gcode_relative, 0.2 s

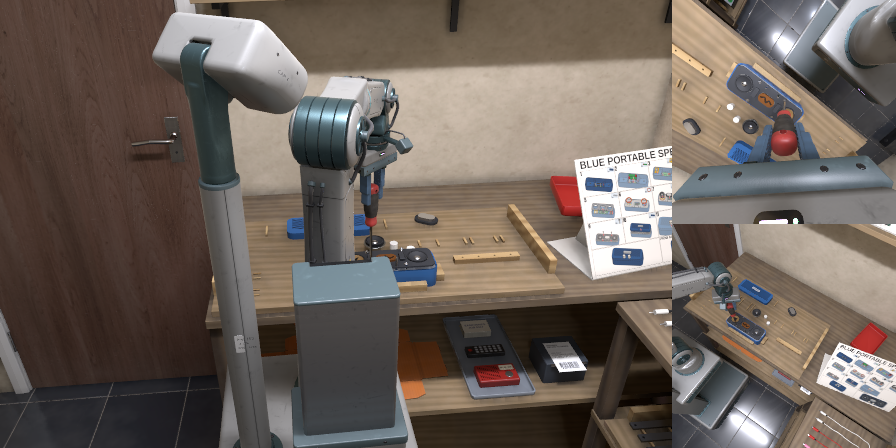R 354 -115 269, 2 1 -100, -66 75 -1, 31. Base. Camera -734 58 820, 87 -7 -49, -10 -99 -2

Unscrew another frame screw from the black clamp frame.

G91 G1 X-0.5 Y1.1 Z-0.2 A-0.1 B-0.1 C-25.2 S0.0
